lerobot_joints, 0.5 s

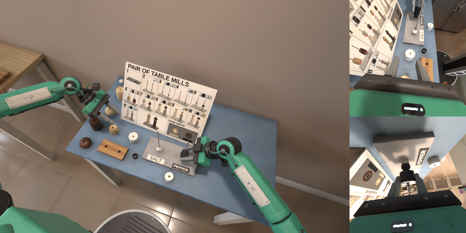R joints 61 41 -69 104 -76 66 -53, 523 -49 74, -19 68 -70, -96 -27 0, 37. L joints 61 76 -66 112 -57 60 -61, 510 288 138, 8 -74 -67, -99 -11 0, 44. Torso joints 580. Base. Camera 242 -109 806, 50 21 -84, 45 -89 4
{"right_j1.pos": 61.0, "right_j2.pos": 40.6, "right_j3.pos": -69.5, "right_j4.pos": 103.8, "right_j5.pos": -76.0, "right_j6.pos": 65.7, "right_j7.pos": -53.3, "right_grip.pos": 33, "left_j1.pos": 61.1, "left_j2.pos": 76.2, "left_j3.pos": -66.3, "left_j4.pos": 112.0, "left_j5.pos": -57.1, "left_j6.pos": 59.5, "left_j7.pos": -61.4, "left_grip.pos": 40, "t1.pos": 580.0, "forward.pos": 0.0, "left.pos": 0.0, "turn_left.pos": 0.0}

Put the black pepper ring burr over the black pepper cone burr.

{"right_j1.pos": 60.0, "right_j2.pos": 40.5, "right_j3.pos": -71.0, "right_j4.pos": 103.0, "right_j5.pos": -76.7, "right_j6.pos": 64.1, "right_j7.pos": -54.7, "right_grip.pos": 20, "left_j1.pos": 61.0, "left_j2.pos": 76.2, "left_j3.pos": -66.4, "left_j4.pos": 112.0, "left_j5.pos": -57.1, "left_j6.pos": 59.4, "left_j7.pos": -61.5, "left_grip.pos": 40, "t1.pos": 581.1, "forward.pos": 0.0, "left.pos": -0.1, "turn_left.pos": 0.0}
